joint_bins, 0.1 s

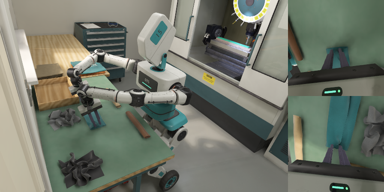R joints 105 43 -108 81 -68 95 -49, 471 -274 32, -25 3 -97, 96 -9 -25, 22. L joints 98 -8 -102 42 115 -98 -46, 496 -30 29, -26 2 -97, 96 -10 -26, 22. Torso joints 227. Base. Camera 878 895 837, -54 -67 -51, -81 58 8

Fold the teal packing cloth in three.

131 128 125 129 129 125 128 56 129 130 128 133 127 131 130 56 128 128 128 128
